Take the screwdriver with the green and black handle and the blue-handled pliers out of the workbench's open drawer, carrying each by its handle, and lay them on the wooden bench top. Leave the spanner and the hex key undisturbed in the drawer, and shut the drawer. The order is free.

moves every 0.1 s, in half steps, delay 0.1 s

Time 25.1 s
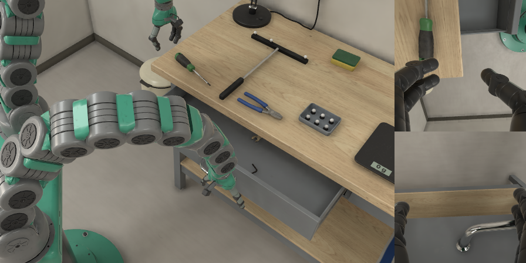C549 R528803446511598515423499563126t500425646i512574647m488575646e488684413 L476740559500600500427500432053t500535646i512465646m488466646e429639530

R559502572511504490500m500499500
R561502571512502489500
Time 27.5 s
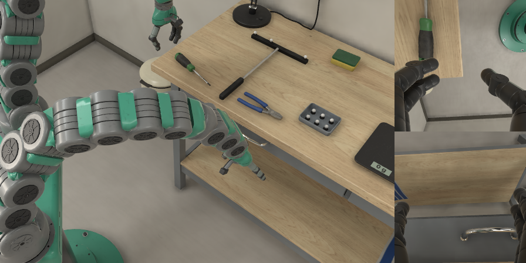C549 R543793465527592530424501565126t500425646i512574647m488574647e489685419 L476740559500600500427500432053t500535646i512465646m488466646e429639530

hold
R499500497
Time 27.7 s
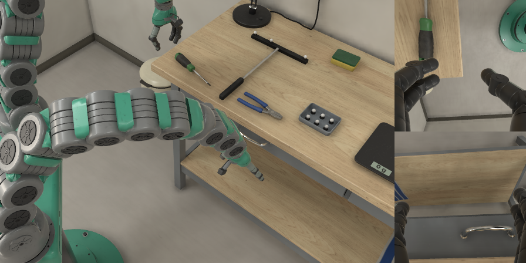C549 R542792463526592530424501564126t500425646i512574647m488574647e488683416 L476740559500600500427500432053t500535646i512465646m488466646e429639530

hold
hold
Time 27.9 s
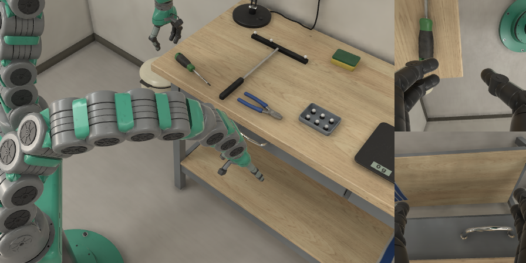C549 R542792463526592530424500564126t500425646i512574647m488574647e488683416 L476740559500600500427500432053t500535646i512465646m488466646e429639530

hold
hold
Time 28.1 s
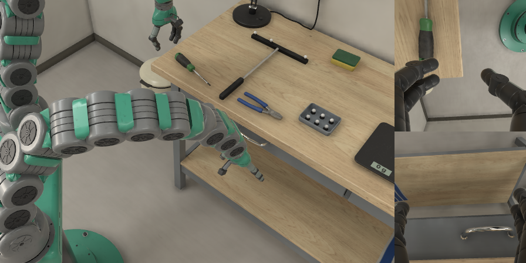C549 R542792463525592530423500564126t500425646i512574647m488574647e488683416 L476740559500600500427500432053t500535646i512465646m488466646e429639530

hold
hold
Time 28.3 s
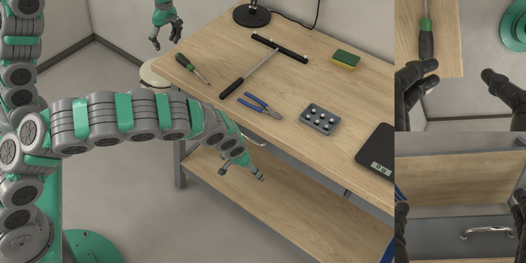C549 R542792463525592530423500564126t500425646i512574647m488574647e488683416 L476740559500600500427500432053t500535646i512465646m488466646e429639530

hold
hold
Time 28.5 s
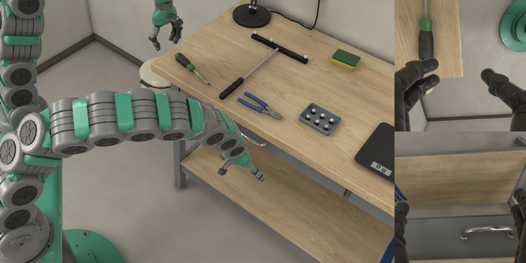C549 R542792463525592530423500564126t500425646i512574647m488574647e488683416 L476740559500600500427500432053t500535646i512465646m488466646e429639530

hold
hold
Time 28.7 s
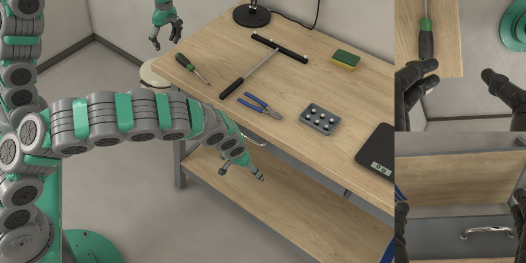C549 R542792463525592530423500564126t500425646i512574647m488574647e488683416 L476740559500600500427500432053t500535646i512465646m488466646e429639530

done
